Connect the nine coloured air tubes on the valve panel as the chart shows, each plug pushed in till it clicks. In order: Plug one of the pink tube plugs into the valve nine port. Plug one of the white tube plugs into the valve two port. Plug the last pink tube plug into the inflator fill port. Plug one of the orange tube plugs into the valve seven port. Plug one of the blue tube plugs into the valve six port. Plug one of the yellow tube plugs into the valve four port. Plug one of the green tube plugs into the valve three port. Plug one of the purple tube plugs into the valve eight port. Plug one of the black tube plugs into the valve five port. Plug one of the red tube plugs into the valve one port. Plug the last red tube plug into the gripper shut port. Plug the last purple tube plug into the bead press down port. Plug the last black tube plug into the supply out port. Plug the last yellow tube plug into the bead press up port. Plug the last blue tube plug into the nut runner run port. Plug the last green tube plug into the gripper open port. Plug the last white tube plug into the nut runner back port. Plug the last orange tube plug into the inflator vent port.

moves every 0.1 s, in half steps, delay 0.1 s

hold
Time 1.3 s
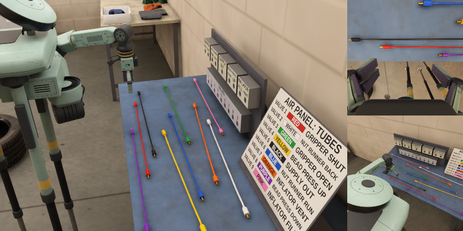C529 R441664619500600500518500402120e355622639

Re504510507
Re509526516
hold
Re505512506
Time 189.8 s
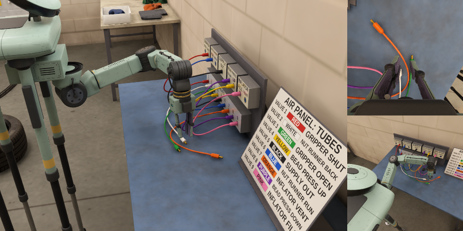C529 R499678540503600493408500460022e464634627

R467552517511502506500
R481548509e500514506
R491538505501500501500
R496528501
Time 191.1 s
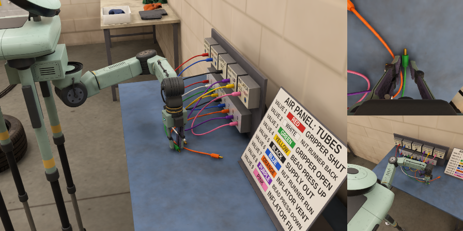C529 R492693544500600500408500460022e463639629

hold
hold
hold
hold
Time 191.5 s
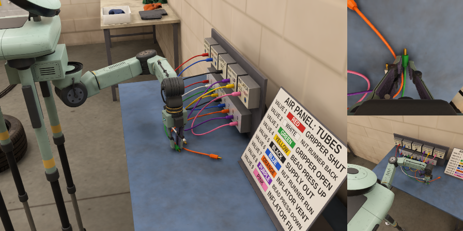C529 R492693544500600500408500460015e463639629

hold
hold
hold
R497478500
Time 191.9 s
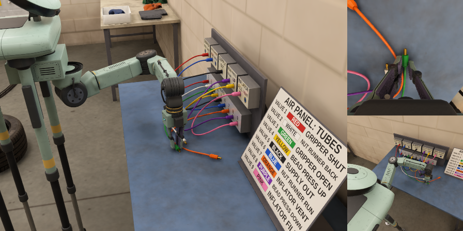C529 R492693544500600500408500460014e463639629

R493452501
R474434502e490462504
R450430506501498501500e484458512
R431442523501494501500e474466530
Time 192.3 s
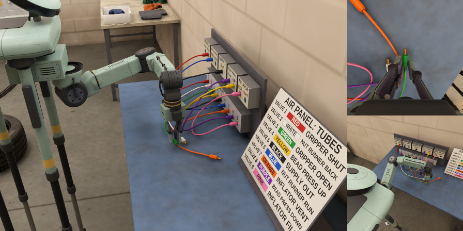C529 R489684544500600500408500460014e462635630

R426456547501492501500e462478553
R437458576500488503500e447484572
R453456596500482503500e434488582
R467458605500478503500e424490583
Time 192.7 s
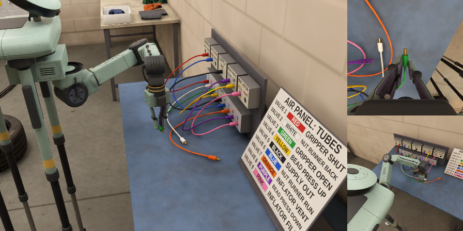C529 R475673553501600500411501455014e454629640

R477458607501474501500e403466581
R480458607501472501500e396460571
R479458605501470501500e403480561
R480460607501468501500e408496554
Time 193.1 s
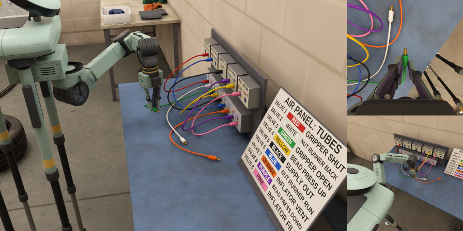C529 R469664576500600499421500439014e434623657

R483460604501470501500e408494545
R481460603501470501500e394472534
R481458606501468501500e393470527
R480458604501468501500e409488520
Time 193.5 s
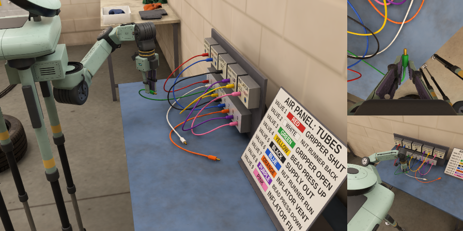C529 R465655598500600499437500423014e413621668

R482462597501470501500e426498515
R490476562501482501500
R497492520
hold
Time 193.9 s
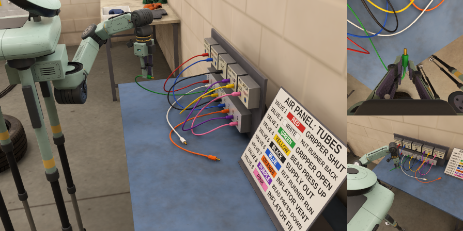C529 R461647617500600499453499412014e397620671

hold
hold
hold
hold
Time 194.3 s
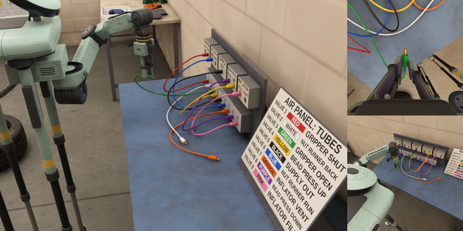C529 R461647618499600500453500412014e397619671

R496500498 B502500500
R490500498 B505500500
R486500497 B508500500
R483502497 B510500500
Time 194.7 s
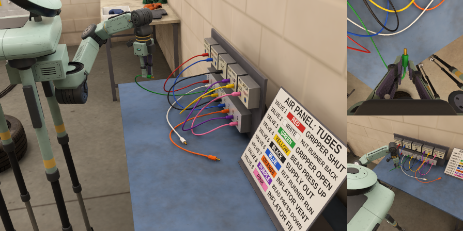C529 R461647617500600500453500412014e397620671

R477500497 B512500500
R473500495 B513500500
R473500495 B514500500
R472500496 B514500500
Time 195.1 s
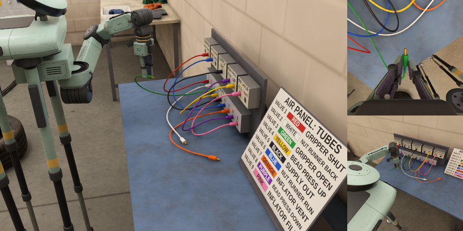C529 R461647617500600500453500412014e399620673

R473500495 B514500500
R476500495e482498501 B512500500
R480500497e480494499 B510500500
R484498498e489498500 B507500500
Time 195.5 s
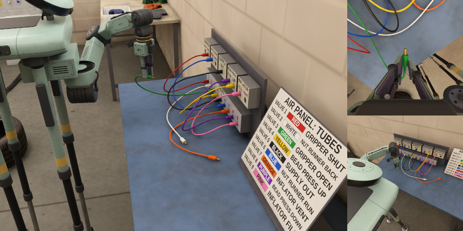C529 R461648617500600500453500412014e401621675

B504500500
R497500500
hold
hold
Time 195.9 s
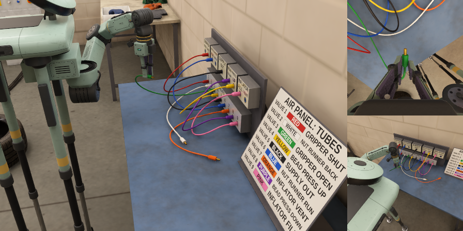C529 R461647617499600500453500412014e401621675

hold
R492484544500486500500e445478491
R486466587500474500500e413472486
R490458606500468500500e411466479
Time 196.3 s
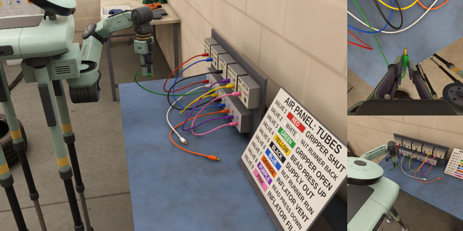C529 R460645624499600500459500409014e397619674

R504464603503470500500e443470480
R524470604503468500500e485490492
R541476599503470500500e520502503
R561484591503470500500e548504507
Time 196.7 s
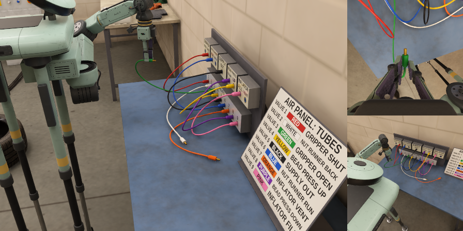C529 R463638646499600499481499402014e385615672

R578490583503468500500
R590498575503470500500
R591500568501474499500
R598500567503476497500e582490491
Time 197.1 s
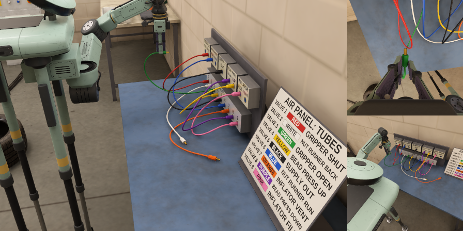C529 R479636664498600499503499400014e397614672

R603504568504480499500e590490484
R606510565504486499500e600498480
R606518560503490497500e601506476
R602528550503494497500e601512473
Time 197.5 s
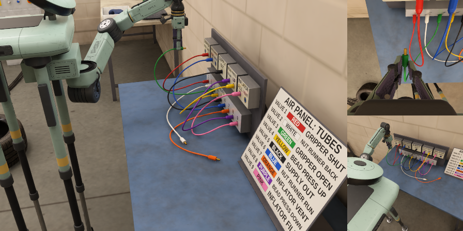C529 R500637678498600498516499401014e417613669

R591534538e591516472
R570534522
R551528513
R525516504
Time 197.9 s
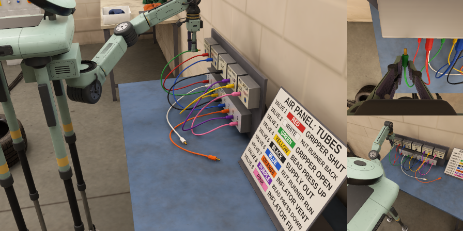C529 R517644685499600499518499402014e437616663

R510506499
hold
hold
R511500503500498503500
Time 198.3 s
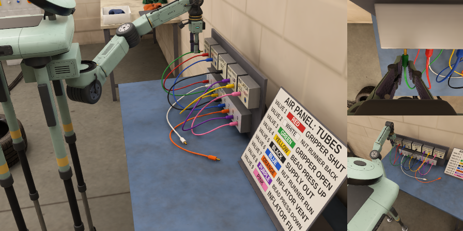C529 R519645685499600500518500402014e439618663

R518500505
R521500502
R518500502
R518500505
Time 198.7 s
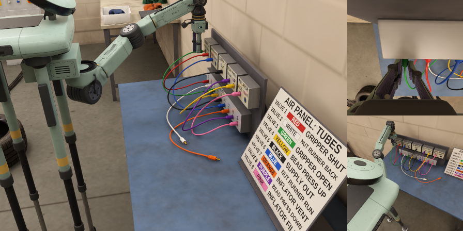C529 R523645686498600499519500402014e445618659

R523502503
R525502504
R525502504
R524502505
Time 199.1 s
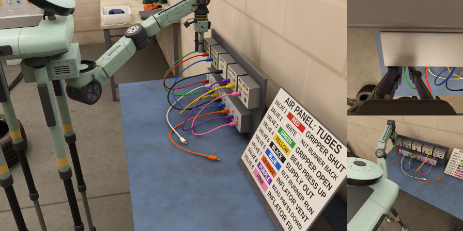C529 R525645687496600499519500402014e451618655

R520502503
R507502502
R500502500
hold
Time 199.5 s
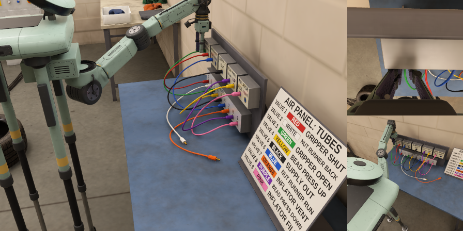C529 R526645687497600500519500402014e452618653

R500500500
hold
hold
R500500500500500500514
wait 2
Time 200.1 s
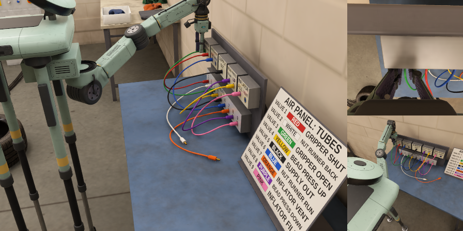C529 R526645687498600500519500402014e450618655

hold
hold
hold
R494490497
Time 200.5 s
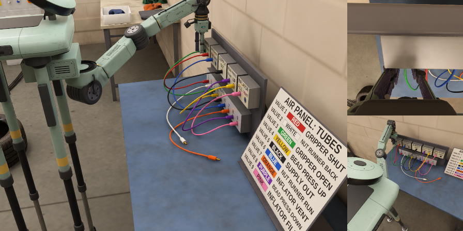C529 R526645687498600500519500402028e450618655

R485470490
R474456470e466474510
R466456441e448470521
R460466414500504500500e437478529
